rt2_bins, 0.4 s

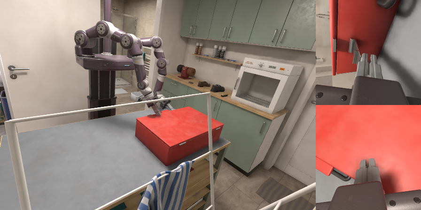R 487 148 994, 46 36 -81, 62 -79 0, 4. L 380 398 919, 91 13 -40, -40 -6 -92, 5. Base. Camera 1220 -514 1462, -69 61 -38, 61 78 13

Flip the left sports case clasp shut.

0 128 128 127 128 128 128 236 129 129 142 129 119 128 235 128 128 128
